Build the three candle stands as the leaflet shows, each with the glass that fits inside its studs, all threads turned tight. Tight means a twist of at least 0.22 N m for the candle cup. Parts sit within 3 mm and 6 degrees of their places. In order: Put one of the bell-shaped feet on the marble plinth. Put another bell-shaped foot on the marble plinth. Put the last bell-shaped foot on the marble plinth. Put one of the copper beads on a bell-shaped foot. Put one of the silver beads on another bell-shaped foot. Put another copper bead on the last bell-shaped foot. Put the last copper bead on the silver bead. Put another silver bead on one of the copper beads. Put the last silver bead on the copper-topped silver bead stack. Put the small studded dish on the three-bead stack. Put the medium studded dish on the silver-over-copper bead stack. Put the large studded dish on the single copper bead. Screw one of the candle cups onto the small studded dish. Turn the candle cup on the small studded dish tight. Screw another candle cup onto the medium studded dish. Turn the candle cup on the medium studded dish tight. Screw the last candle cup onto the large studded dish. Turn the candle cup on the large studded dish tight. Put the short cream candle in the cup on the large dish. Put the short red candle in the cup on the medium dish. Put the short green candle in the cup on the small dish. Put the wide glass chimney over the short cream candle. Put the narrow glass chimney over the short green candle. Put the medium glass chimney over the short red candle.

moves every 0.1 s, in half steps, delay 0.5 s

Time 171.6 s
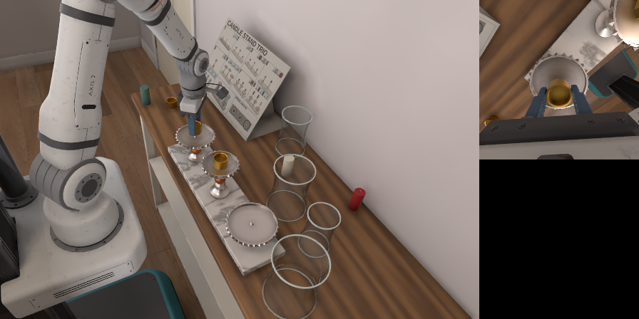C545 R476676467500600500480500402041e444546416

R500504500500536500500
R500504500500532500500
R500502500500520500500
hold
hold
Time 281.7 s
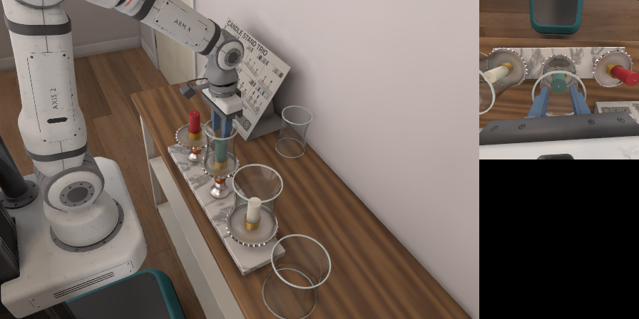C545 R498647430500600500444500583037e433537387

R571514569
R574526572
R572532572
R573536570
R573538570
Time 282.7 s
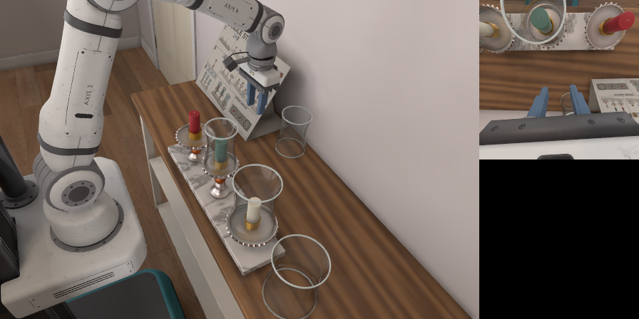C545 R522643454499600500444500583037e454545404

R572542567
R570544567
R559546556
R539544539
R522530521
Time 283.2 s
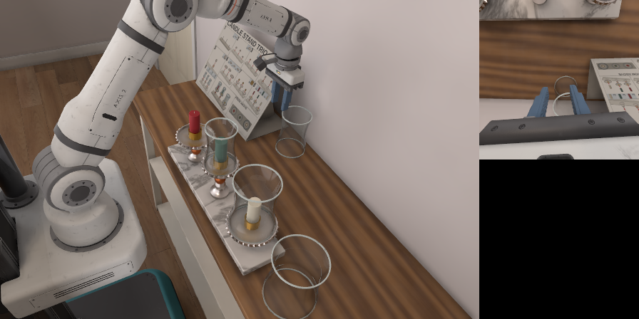C545 R541653473499600499444500583037e473560420

R508514507
R502502501
hold
hold
R501526504500500500515
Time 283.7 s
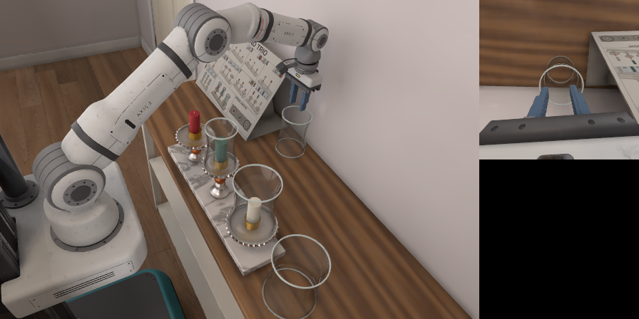C545 R556665489499600499444500583037e487582432

R500552506
R501562504
R499550502
R498528499
R500508500
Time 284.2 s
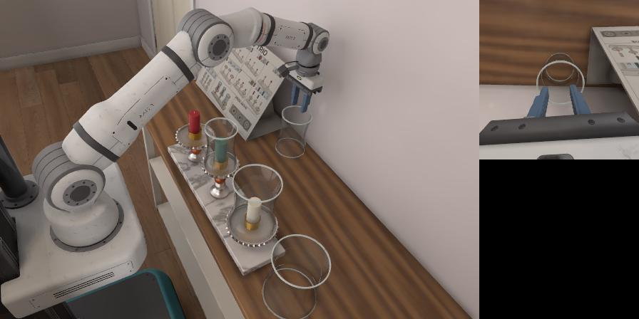C545 R558667490500600500444500583037e488584433

hold
hold
hold
R500500500500500500518
hold
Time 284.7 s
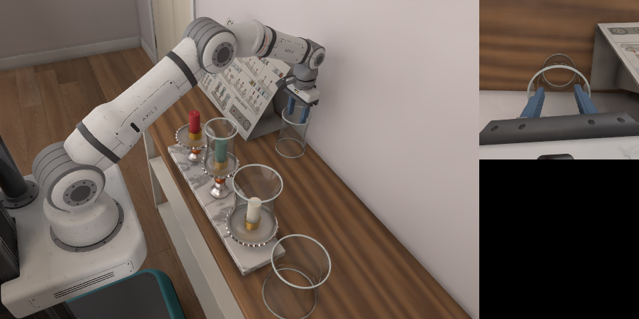C545 R558679491500600500444500583052e490589435

hold
hold
R498494499
R496472499
R492442497
R475416493
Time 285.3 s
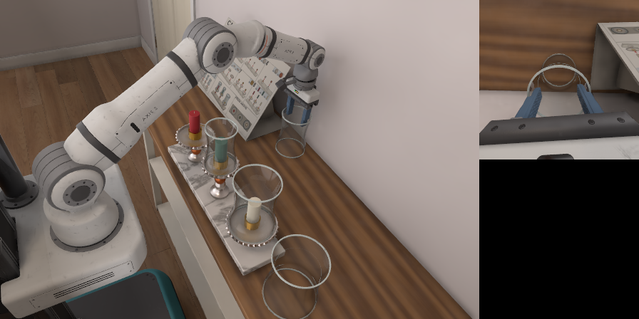C545 R558679491500600500444500583065e490589435

R456408487
R440410483
R431416480
R421424477
R416430475
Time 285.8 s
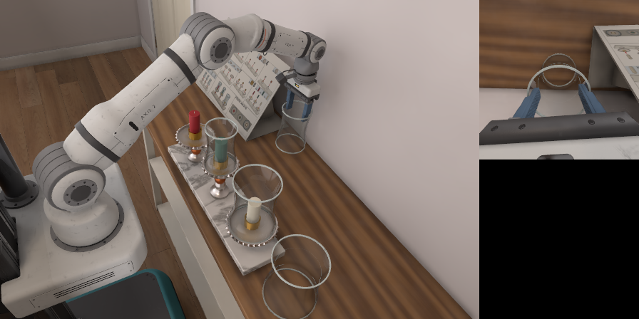C545 R557672490500600500444500583067e489586434

R413434476
R413436476
R411436475
R412436473
R412438473
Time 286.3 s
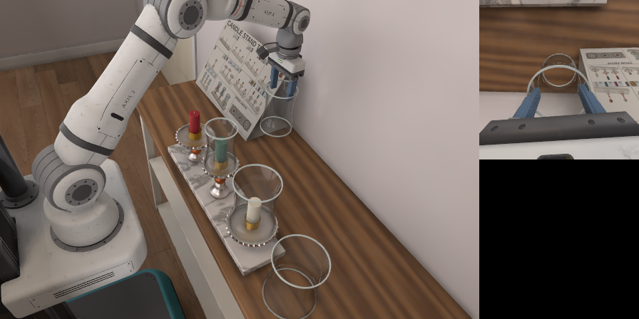C545 R539650485500600500444500583067e475565426

R412438473
R411438475
R411438475
R409442475
R407452474
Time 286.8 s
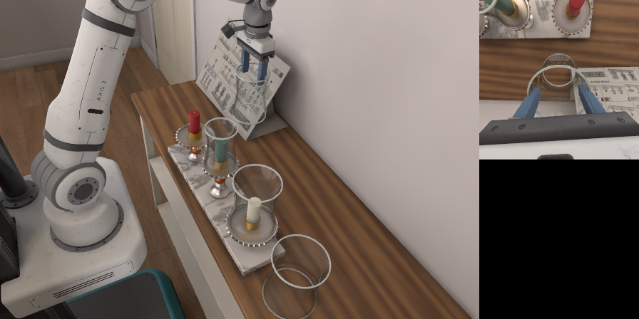C545 R515633478500600500444500583067e456549415

R412472473
R421496477
R446522485
R473536493
R492528499
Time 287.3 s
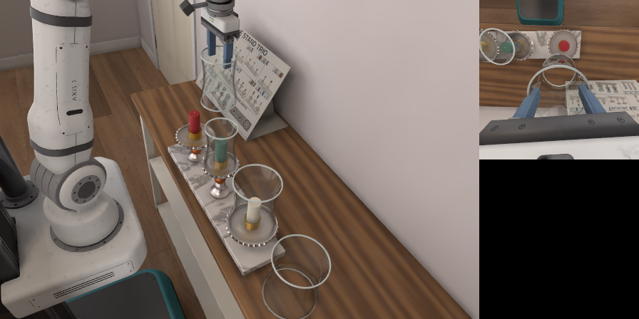C545 R491618471500600500444500583067e438539400

hold
hold
hold
hold
R500522500
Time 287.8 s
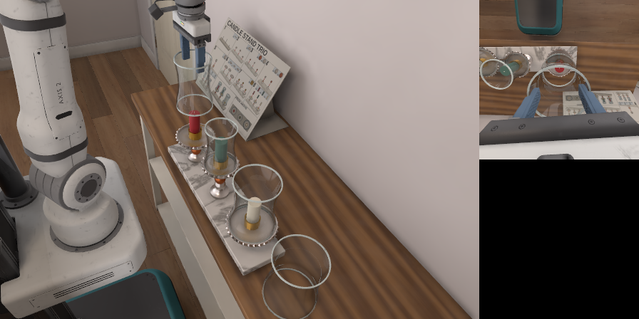C545 R477621467500600500444500583067e429537391

R498548499
R500568500
R500576500
R500578500
R500572500
R500554500
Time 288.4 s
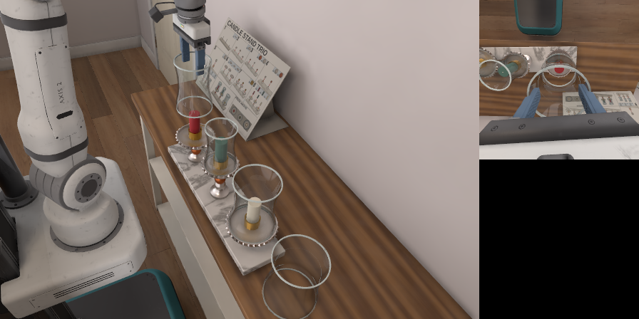C545 R477623467500600500444500583067e429537392

R499536497
R498524499
R498518499
R500510500
hold
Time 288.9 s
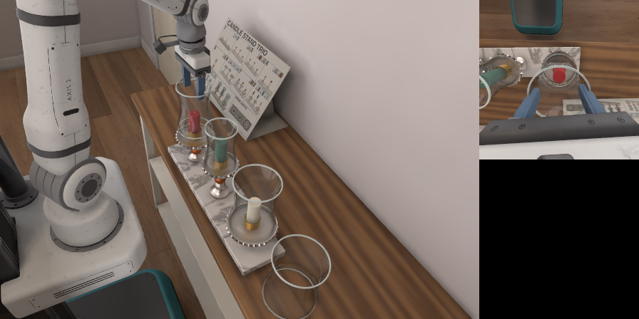C545 R477643467500600500444500583067e433539398

hold
R500500500500500500490
R500500500500500500490
R500500500500500500490
R500500500500500500495
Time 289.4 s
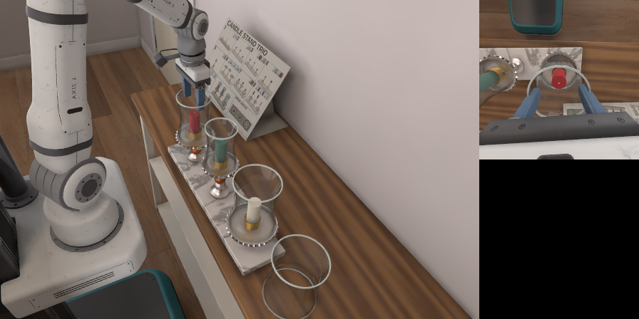C545 R476650467500600500444500583067e435539401

hold
hold
R500484500
R500460500
R494434492
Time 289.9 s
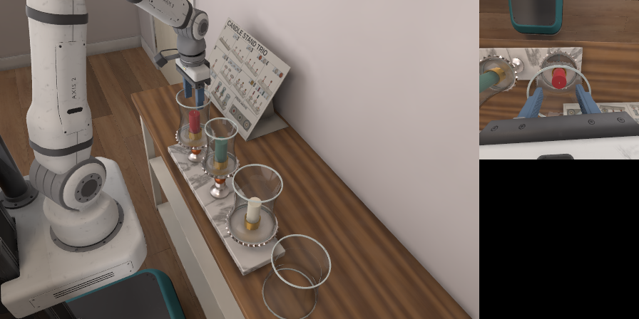C545 R476650467500600500444500583057e435539402

R484416478
R475412464
R464422451
R465448454
R474480465
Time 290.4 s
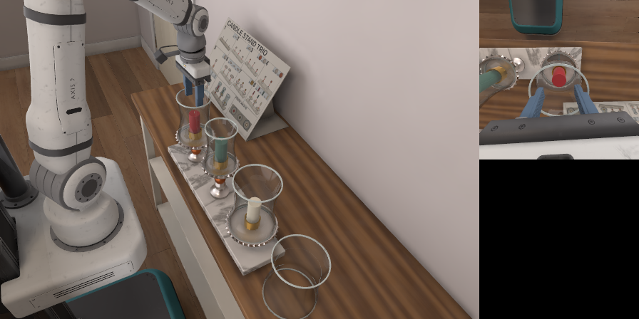C545 R477647467500600500444500583052e434539400

R486500480
R494504492
R499500497
hold
R500500500
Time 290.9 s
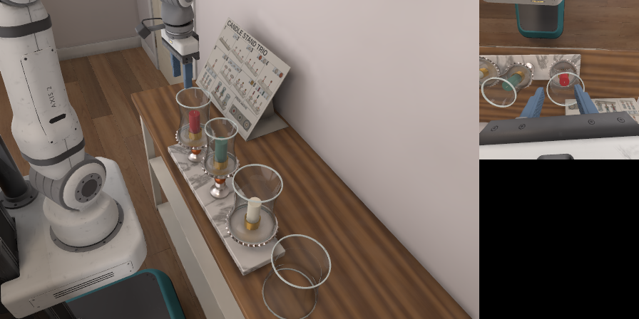C545 R470627458500600500444500583052e423536383

hold
hold
hold
hold
hold
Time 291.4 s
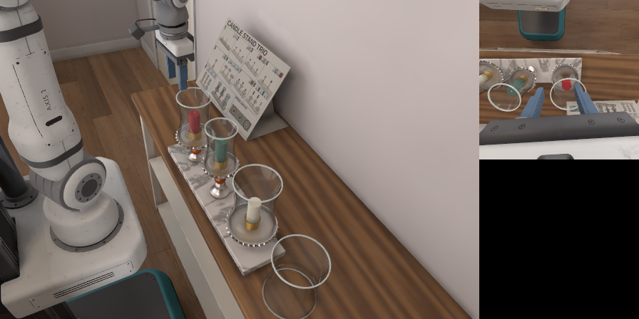C545 R468626455500600500444500583052e422536380

hold
hold
hold
hold
hold
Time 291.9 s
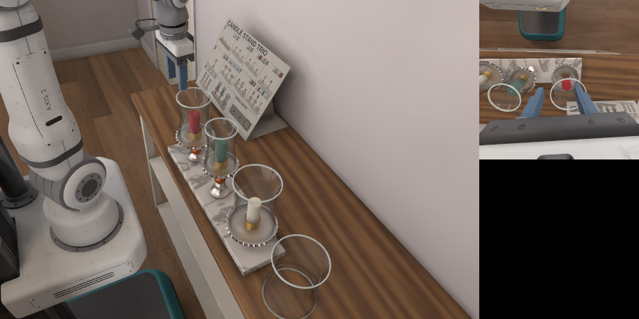C545 R468627455500600500444500583052e422536380

done
